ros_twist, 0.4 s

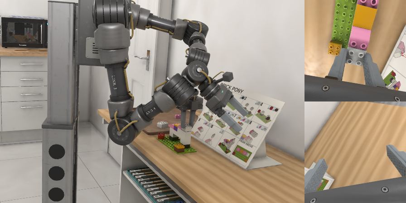R 502 -346 252, 75 -22 -63, -42 -89 -19, 110. L 404 30 110, 0 0 -100, 92 38 0, 30. Base. Camera 112 -1443 566, 9 97 -24, 99 -7 7

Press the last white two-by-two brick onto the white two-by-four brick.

right_twist: {linear: {x: 0.000, y: 0.000, z: 0.000}, angular: {x: 0.00, y: 0.00, z: 0.00}}
right_gripper: {position: 0.110}
left_twist: {linear: {x: 0.002, y: 0.000, z: -0.016}, angular: {x: 0.01, y: -0.01, z: 0.00}}
left_gripper: {position: 0.000}
cmd_vel: {linear: {x: 0.000, y: 0.000}, angular: {z: 0.000}}
